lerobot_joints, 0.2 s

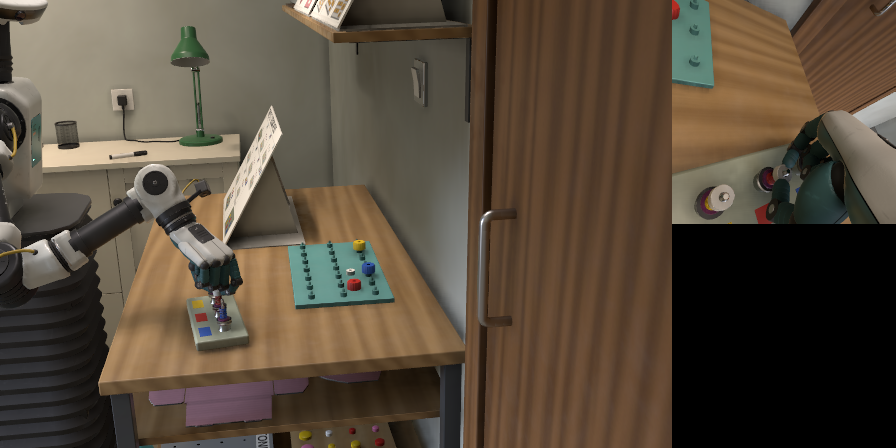R joints 20 48 111 24 -92 48, 492 -477 58, 0 0 -100, 79 -61 0, 5, tips 18 32 106, 18 60 108, 6 44 64, -10 42 58, -22 41 52. Torso joints 238. Base. Camera 556 -1768 594, 11 95 -30, 99 -13 -3
{"j1.pos": 19.6, "j2.pos": 48.1, "j3.pos": 111.2, "j4.pos": 23.9, "j5.pos": -91.9, "j6.pos": 47.8, "grip.pos": 5, "thumb_x.pos": 17.7, "thumb_y.pos": 32.3, "thumb_z.pos": 106.4, "index_x.pos": 18.1, "index_y.pos": 60.2, "index_z.pos": 107.7, "middle_x.pos": 6.4, "middle_y.pos": 44.4, "middle_z.pos": 64.1, "ring_x.pos": -9.9, "ring_y.pos": 41.9, "ring_z.pos": 57.7, "little_x.pos": -21.7, "little_y.pos": 41.4, "little_z.pos": 51.9, "t1.pos": 238.2, "forward.pos": 0.0, "left.pos": 0.0, "turn_left.pos": 0.0}

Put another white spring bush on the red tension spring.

{"j1.pos": 19.6, "j2.pos": 48.4, "j3.pos": 111.5, "j4.pos": 24.2, "j5.pos": -92.0, "j6.pos": 48.0, "grip.pos": 9, "thumb_x.pos": 17.7, "thumb_y.pos": 28.2, "thumb_z.pos": 106.9, "index_x.pos": 18.1, "index_y.pos": 63.2, "index_z.pos": 107.8, "middle_x.pos": 6.3, "middle_y.pos": 44.3, "middle_z.pos": 64.6, "ring_x.pos": -9.9, "ring_y.pos": 42.1, "ring_z.pos": 57.5, "little_x.pos": -21.0, "little_y.pos": 41.0, "little_z.pos": 52.5, "t1.pos": 238.2, "forward.pos": 0.0, "left.pos": 0.0, "turn_left.pos": 0.0}
